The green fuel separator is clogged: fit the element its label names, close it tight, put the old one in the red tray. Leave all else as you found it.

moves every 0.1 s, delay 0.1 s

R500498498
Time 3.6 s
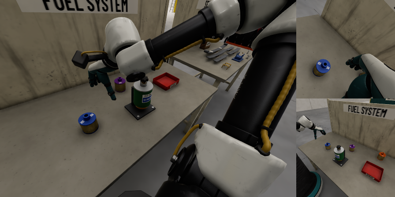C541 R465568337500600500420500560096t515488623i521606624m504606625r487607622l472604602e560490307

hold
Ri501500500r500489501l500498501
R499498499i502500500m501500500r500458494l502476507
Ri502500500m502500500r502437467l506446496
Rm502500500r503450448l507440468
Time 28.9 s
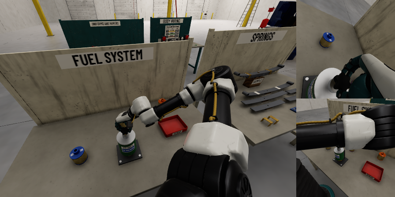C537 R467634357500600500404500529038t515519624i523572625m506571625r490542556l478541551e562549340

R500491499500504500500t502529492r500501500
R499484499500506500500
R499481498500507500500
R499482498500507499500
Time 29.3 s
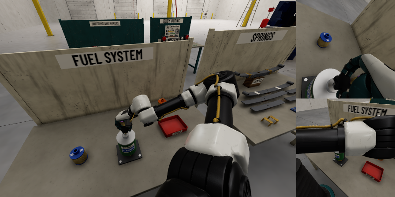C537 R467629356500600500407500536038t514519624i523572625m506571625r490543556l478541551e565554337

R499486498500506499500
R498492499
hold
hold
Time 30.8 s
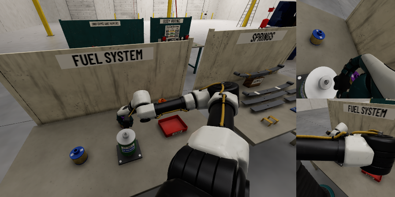C537 R471627366505600505409502540038t514519624i523572625m506571625r490543556l478541551e568561336

R526510547504497492500e503515496
R529511543503495492500e498500501
R530511540502494492500e501506498
R530514535500493493500e499530493
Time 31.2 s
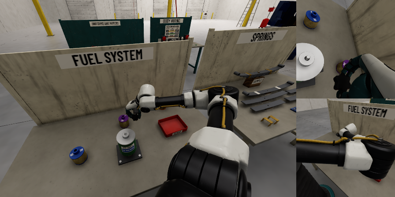C537 R481631381513599509407509537038t514519624i523572625m506571625r490543556l478541551e568565335

R527518526498491495500e497540494
R523520520496488497500
R519520514495486499500
R513521508494484502500
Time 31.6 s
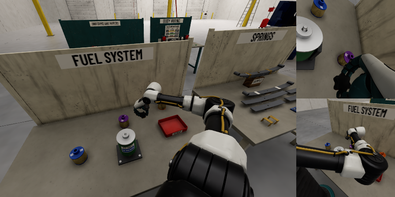C537 R491639392518598507404516524038t514519624i523572625m506571625r490543556l478541551e567577332

R507521503494483505500
R502520499494482507500
R496519495495482509500
R492518493496482511500
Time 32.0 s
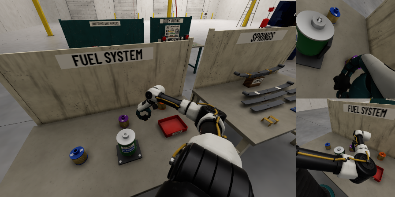C537 R494647393510600502400510500038t514519624i523572625m506571625r490543556l478541551e562587331

R492516494498487508500
R496515496
R499521498500499501500
R501531499
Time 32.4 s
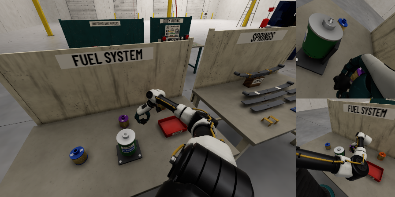C537 R491656391500600500401500486038t514519624i523572625m506571625r490543556l478541551e556596330

R500541499
R500547500
R500549499
R500546499
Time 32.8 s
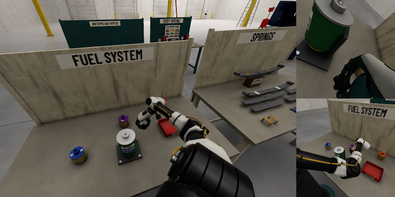C537 R491674392500600499401500486038t514519624i523572625m506571625r490543556l478541551e546606327

R500542499
R500536499
R500527498
R500519498
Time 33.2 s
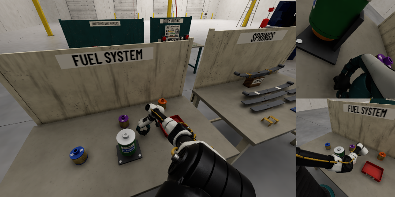C537 R491689391500600500401500486038t514519624i523572625m506571625r490543556l478541551e534610327

R500510499
R500504498
hold
hold
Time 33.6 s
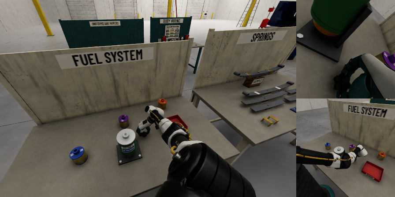C537 R491692392500600500401500486037t514519624i523571625m506571625r490543556l478541551e530610328

R500500498t501516497i499491498m500493498
Rt501500500i500499500m500499500
Rt500498500i500502500m500502500
Rt500497500i500505500m500505500
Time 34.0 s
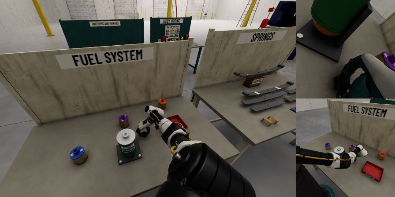C537 R491692392500600500401500486040t513516624i523572625m506571625r490543556l478541551e530610328

R500498498t501494500i500509500m500509500r500499502l500499501
Rt501496500r500500504l501497503
Rt501498500i500504500r500499504l501498505
Rt501501500
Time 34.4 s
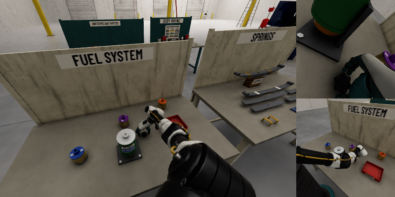C537 R491693392500600500401500486054t514511624i523580625m506580625r490543559l479539553e530610328

R500495498500501500500r500497504
R500492498500503500500r500498504l500500502
R501486499500506500500t500501500r500499505
R501479498501510500500r500500502l500500502
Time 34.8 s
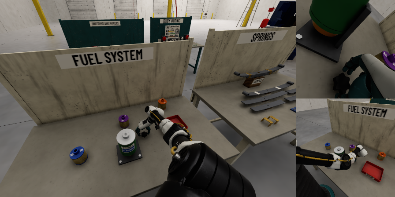C537 R491691392500600500401500489053t515512624i523581625m506580625r490540564l479539557e532610327

R497470496501513500500r500500502
R492462492500516500500l500500502
R485455489500517500500
R478451484500517500500
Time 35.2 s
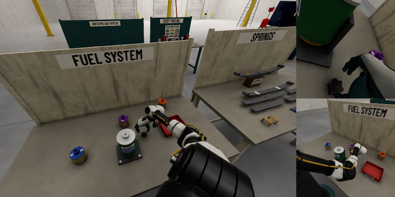C537 R489680390501600500400501507053t515513624i523581625m506580625r490540566l478539559e546610323

R472449481500517501500
R469447478499518501500
R468446478499518501500
R468445478499518500500
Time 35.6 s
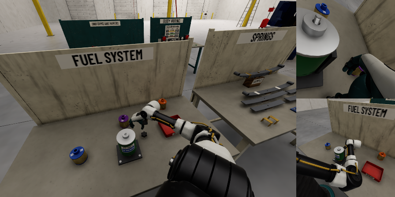C537 R479660384500600501404500529053t515513624i523581625m506580625r490540566l478539559e558605321

R469446478500517500500
R469447477500518500500
R475454472500518500500
R482462466500518500500
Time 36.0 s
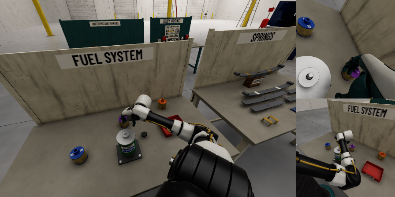C537 R467638374500600501415500553053t515513624i523581625m506580625r490540566l478539559e554609321

R492477461500516500500
R500494460500513500500
R504510465499510500500
R504522476499507500500
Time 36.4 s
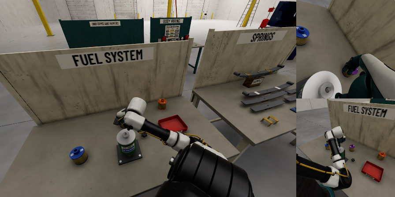C537 R466633361500600501426499567053t515513624i523581625m506580625r490540566l478539559e551616314

R502526487
R500526494
R499519498
R499512499
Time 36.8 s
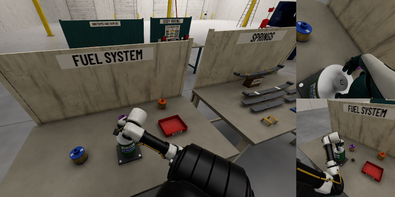C537 R467644357500600500429500571053t515513624i523581625m506580625r490540566l478539559e549625302

Rt500512500i500488500m500489501
R499501499
Rt500511500i500488500m500488500
Rt500502499i500499499m500499499r500500499
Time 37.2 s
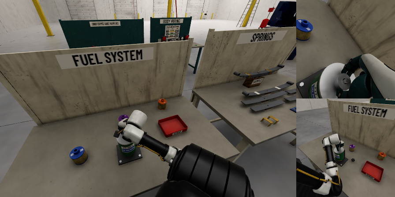C537 R467645357500600500429500570034t515522625i523571626m506571626r490540566l478539559e548626301

Rt501513496i499494498m500495497r500500498l501500498
Rt503525492i499489496m500490495r500500497
Rt503529490i499486496m500487495r500500497l501501497
Rt503527491r500500497
Rt503528490i498485496m499486495r500500497l501501498
